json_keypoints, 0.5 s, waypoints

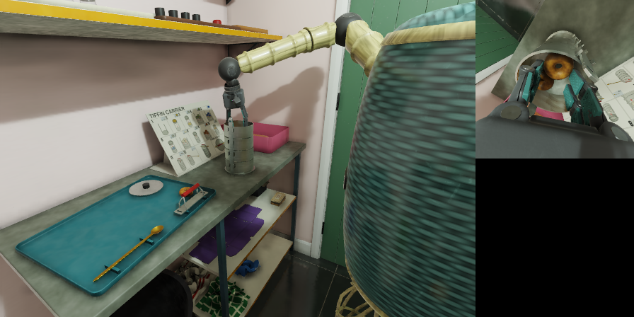R 654 -429 209, -4 -20 -98, 94 32 -10, 48. Base. Camera 192 504 471, 42 -83 -37, -90 -44 -3
{"arm": {"points": [658.6, -405.1, 326.6, 622.1, -440.0, 212.6, 686.1, -418.3, 205.7]}, "base": [0.0, 0.0, 0.000]}

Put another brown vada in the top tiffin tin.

{"arm": {"points": [658.3, -404.5, 316.8, 614.8, -441.8, 203.5, 692.9, -415.2, 195.1]}, "base": [-0.1, 0.0, -0.001]}
